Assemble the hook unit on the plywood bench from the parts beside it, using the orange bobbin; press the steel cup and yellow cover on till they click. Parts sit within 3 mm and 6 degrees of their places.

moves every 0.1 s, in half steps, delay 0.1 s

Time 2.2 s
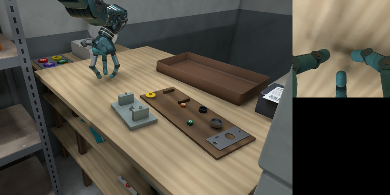C529 R458593468500600500574500567034t500473652i521512652m479512652e456518418

Rt500502499i497499499m503499499
Rt500510497i491495496m509495496
Rt500502501i503501501m497501501
Rt500501500i498499500m502499500
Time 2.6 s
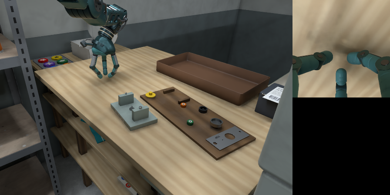C529 R458594468500600500574500567019t500479650i514508649m486508649e456518418

Rt500496502i507504503m493504503
hold
hold
R503494501e500494500
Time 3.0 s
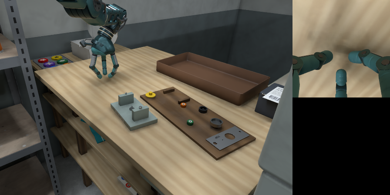C529 R458594468500600500574500567030t500476652i520511652m480511652e456518418

R500478500e500478500
R499462498e500462500
R499454498e500456500
R499456498e500458500
